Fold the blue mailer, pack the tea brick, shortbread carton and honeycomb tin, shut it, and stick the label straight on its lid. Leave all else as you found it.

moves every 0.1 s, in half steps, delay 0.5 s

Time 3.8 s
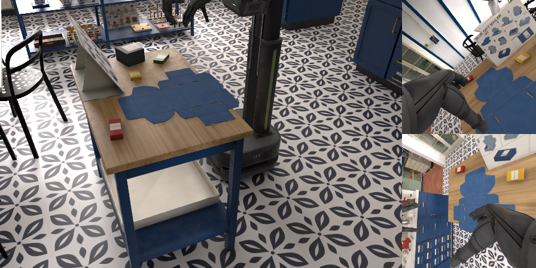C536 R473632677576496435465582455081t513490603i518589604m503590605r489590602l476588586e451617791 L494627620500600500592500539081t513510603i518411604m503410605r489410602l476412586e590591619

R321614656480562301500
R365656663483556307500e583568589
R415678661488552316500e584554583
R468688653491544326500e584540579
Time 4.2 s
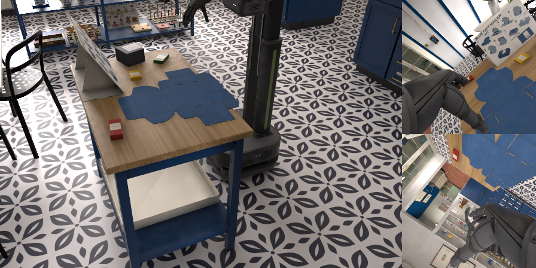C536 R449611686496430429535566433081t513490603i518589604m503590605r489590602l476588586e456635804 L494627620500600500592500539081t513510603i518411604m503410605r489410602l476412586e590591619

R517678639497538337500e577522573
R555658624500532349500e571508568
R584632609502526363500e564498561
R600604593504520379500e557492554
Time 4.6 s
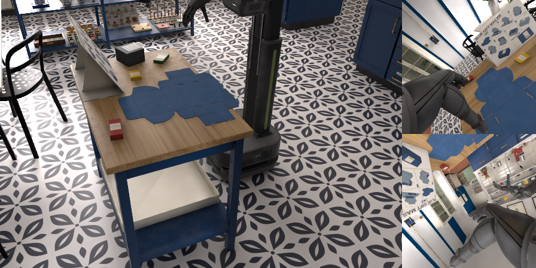C536 R417631712414482452548502412081t513490603i518589604m503590605r489590602l476588586e468648820 L494627621500600500592500539081t513510603i518411604m503410605r489410602l476412586e590591619

R604578576505514395500e546486545
R600554562507510410500e535484536
R589536550507506427500e528484529
R573522538507502441500e519486522
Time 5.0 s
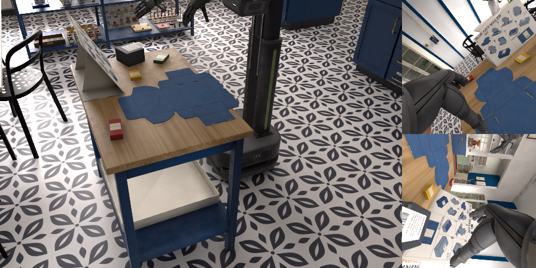C536 R419663735427562470513469406081t513490603i518589604m503590605r489590602l476588586e481653833 L494627621500600500592500539081t513510603i518411604m503410605r489410602l476412586e590591619

R554512528505500457500e512490513
R534504516503500475500
R517500508503500488500
hold
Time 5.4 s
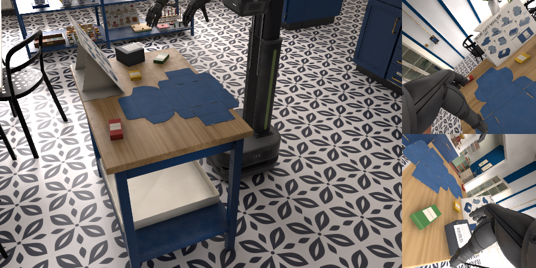C536 R437677748473593477487472405081t513490603i518589604m503590605r489590602l476588586e490651842 L494627621500600500592500539081t513510603i518411604m503410605r489410602l476412586e590591619

hold
R502500502
hold
hold
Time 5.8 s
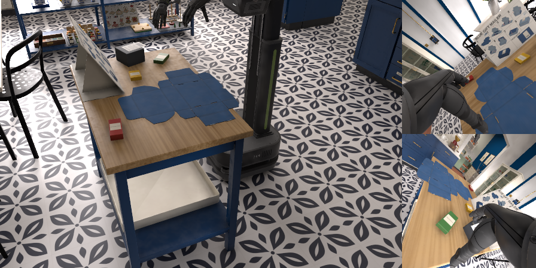C536 R446680752494598479480479404081t513490603i518589604m503590605r489590602l476588586e493649845 L494627621500600500592500539081t513510603i518411604m503410605r489410602l476412586e590590619

L504506502500502500500
L506528499502512498500
L510566501504526498500
L511606507506544497500
L509644527506560501500
L502666554507574507500e505662493
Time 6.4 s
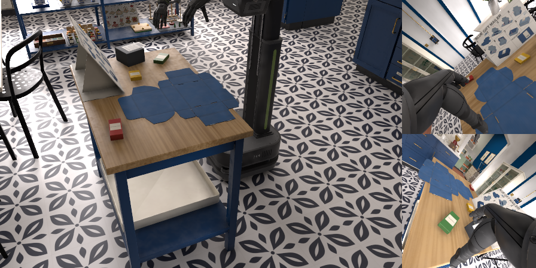C536 R446680753496598480480480404081t513490603i518589604m503590605r489590602l476588586e493649845 L494627621500600500592500539081t513510603i518411604m503410605r489410602l476412586e590590619

L493672590508584515500e497676506
L482660619507586523500e486678522
L476634636504582530500e478666533
L474602634504570532500e475640539
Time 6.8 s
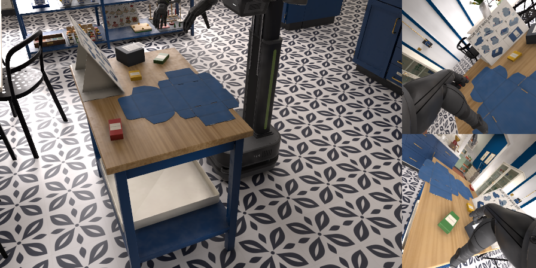C536 R446680753496598480480480404081t513490603i518589604m503590605r489590602l476588586e493649845 L495636621502600502596498527081t513510603i518411604m503410605r489410602l476412586e591600617

L477568612503552528500e476602535
L485536572502532520500e483562524
L494516537
hold
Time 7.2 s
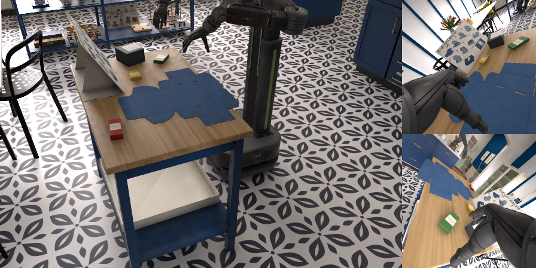C536 R446680753496598480480480404081t513490603i518589604m503590605r489590602l476588586e493649845 L494665633497600506598504481081t513510603i518411604m503410605r489410602l476412586e591628617

hold
hold
hold
hold
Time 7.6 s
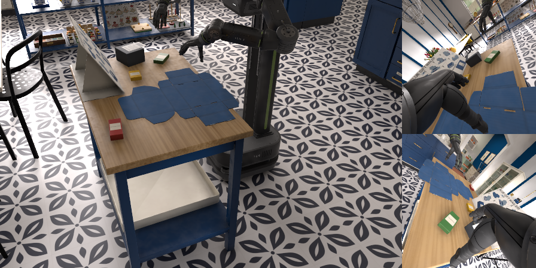C536 R446680753496598480480480404081t513490603i518589604m503590605r489590602l476588586e493649845 L489679652484598511584519450081t513510603i518411604m503410605r489410602l476412586e587647622

hold
L504498500
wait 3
B500502500
B500508500
B501517500
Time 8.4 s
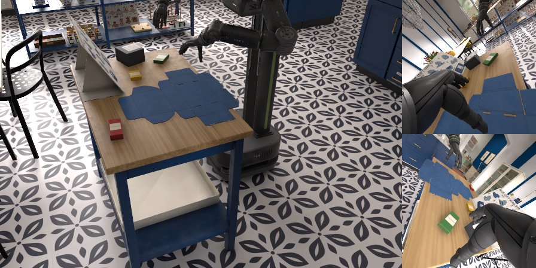C536 R446680753496598480480480404081t513490603i518589604m503590605r489590602l476588586e493649845 L489680654482598511583521448081t513510603i518411604m503410605r489410602l476412586e587649623

B501527501
B501537501
B501546501
B501553502
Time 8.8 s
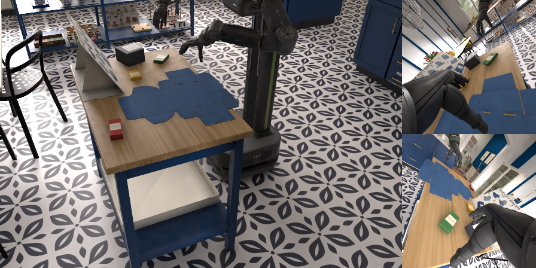C536 R446680752496598480480479404081t513490603i518589604m503590605r489590602l476588586e493649844 L489679653482598511583521448081t513510603i518411604m503410605r489410602l476412586e588648623

B502558502
B502562502
B502565502
L502498500 B502566502
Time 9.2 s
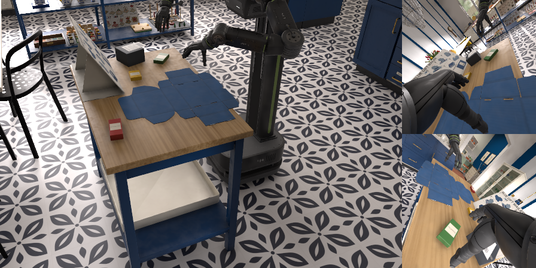C536 R451680740496598480480479404081t513490603i518589604m503590605r489590602l476588586e497649834 L494679641482598511583521448081t513510603i518411604m503410605r489410602l476412586e592648612

B502565502
B501562502
B501558501
B501552501
